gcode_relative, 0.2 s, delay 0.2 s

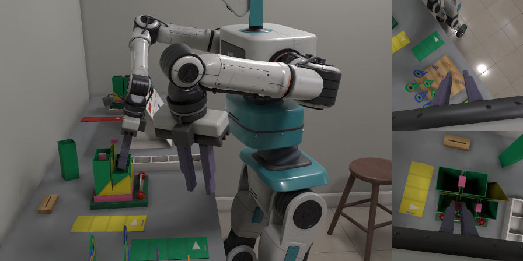R 491 -55 121, 25 -5 -97, -21 -98 0, 13. L 408 532 306, -17 -19 -97, -74 67 0, 30. Base. Camera 646 1335 719, -26 -90 -34, -96 28 -2

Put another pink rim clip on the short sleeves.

T1 G91 G1 X0.0 Y-0.1 Z-0.9 A0.0 B0.0 C0.0 S11.2
